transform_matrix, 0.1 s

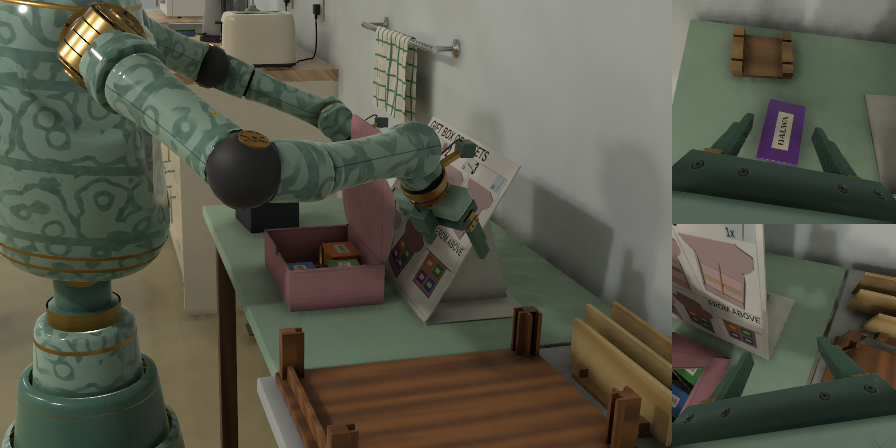R 569 -285 943, 50 33 -80, 55 -84 0, 88. L 661 377 839, 57 -13 -81, -20 -98 2, 81. Base. Camera 41 -1600 1412, 24 92 -30, 97 -24 1
right matrix: 0.666 0.550 0.504 0.569 0.437 -0.835 0.333 -0.285 0.604 -0.002 -0.797 0.943; gripper: 0.088
left matrix: 0.795 -0.203 0.571 0.661 -0.155 -0.979 -0.131 0.377 0.586 0.016 -0.810 0.839; gripper: 0.081
base: 0.000 0.000 0.000

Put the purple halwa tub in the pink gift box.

right matrix: 0.666 0.550 0.504 0.569 0.437 -0.835 0.334 -0.285 0.604 -0.002 -0.797 0.943
left matrix: 0.794 -0.201 0.573 0.663 -0.155 -0.979 -0.129 0.377 0.587 0.014 -0.809 0.832
